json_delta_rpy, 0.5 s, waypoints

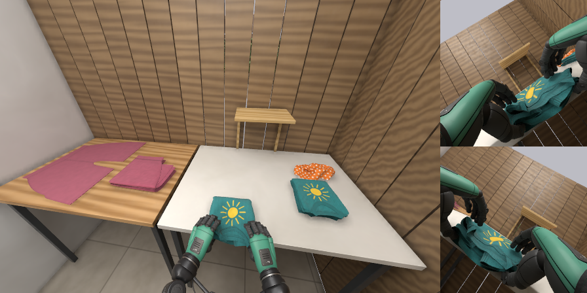R 437 -39 824, 73 26 -63, 61 16 78, 49, tips 15 13 125, 21 77 126, 4 76 126, -12 77 121, -27 79 109. L 440 85 824, 74 -23 -63, -61 16 -78, 45, tips 15 -15 124, 21 -74 125, 4 -77 126, -12 -77 122, -28 -77 109. Base. Camera 118 14 1392, 85 13 -50, 15 -99 -1

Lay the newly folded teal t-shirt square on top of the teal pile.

{"right": {"position": {"x": 0.7, "y": -2.0, "z": 4.7}, "rotation": {"roll": -0.8, "pitch": 5.1, "yaw": 0.1}, "grip": 0.32, "thumb": {"thumb_x": 0.0, "thumb_y": 8.5, "thumb_z": 0.0}, "index": {"index_x": 0.0, "index_y": -10.6, "index_z": 0.0}, "middle": {"middle_x": 0.0, "middle_y": -11.6, "middle_z": 0.0}, "ring": {"ring_x": 0.0, "ring_y": -9.7, "ring_z": 0.0}, "little": {"little_x": -0.1, "little_y": -7.7, "little_z": 0.0}}, "left": {"position": {"x": 1.0, "y": 1.5, "z": 4.8}, "rotation": {"roll": 0.3, "pitch": 5.2, "yaw": -0.1}, "grip": 0.31, "thumb": {"thumb_x": 0.0, "thumb_y": -7.8, "thumb_z": 0.0}, "index": {"index_x": 0.0, "index_y": 7.7, "index_z": 0.0}, "middle": {"middle_x": 0.0, "middle_y": 10.3, "middle_z": 0.0}, "ring": {"ring_x": 0.0, "ring_y": 9.7, "ring_z": 0.0}, "little": {"little_x": 0.0, "little_y": 9.8, "little_z": 0.0}}, "base": {"forward": -0.1, "left": 0.0, "turn_left": 0.0}}
